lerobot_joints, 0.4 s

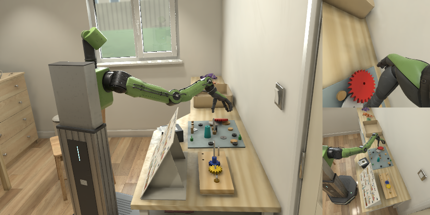R joints 50 41 47 -78 5, 544 -635 86, -36 -21 -91, 74 -66 -14, 96, tips 15 -18 120, 21 108 123, 4 112 122, -13 113 118. Torso joints 623. Base. Camera -1203 -1015 737, 86 40 -32, 41 -91 -6
{"j1.pos": 49.7, "j2.pos": 41.3, "j3.pos": 47.4, "j4.pos": -78.3, "j5.pos": 4.8, "grip.pos": 100, "thumb_x.pos": 15.0, "thumb_y.pos": -17.9, "thumb_z.pos": 119.6, "index_x.pos": 20.6, "index_y.pos": 108.1, "index_z.pos": 123.2, "middle_x.pos": 3.7, "middle_y.pos": 112.1, "middle_z.pos": 121.8, "ring_x.pos": -12.6, "ring_y.pos": 112.8, "ring_z.pos": 118.1, "t1.pos": 623.2, "forward.pos": 0.0, "left.pos": 0.0, "turn_left.pos": 0.0}

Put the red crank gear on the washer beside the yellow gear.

{"j1.pos": 48.5, "j2.pos": 40.8, "j3.pos": 46.1, "j4.pos": -77.5, "j5.pos": 5.6, "grip.pos": 100, "thumb_x.pos": 15.0, "thumb_y.pos": -18.1, "thumb_z.pos": 120.1, "index_x.pos": 21.0, "index_y.pos": 111.5, "index_z.pos": 120.9, "middle_x.pos": 3.7, "middle_y.pos": 112.1, "middle_z.pos": 121.8, "ring_x.pos": -12.5, "ring_y.pos": 112.5, "ring_z.pos": 118.7, "t1.pos": 623.2, "forward.pos": 0.0, "left.pos": 0.0, "turn_left.pos": 0.0}
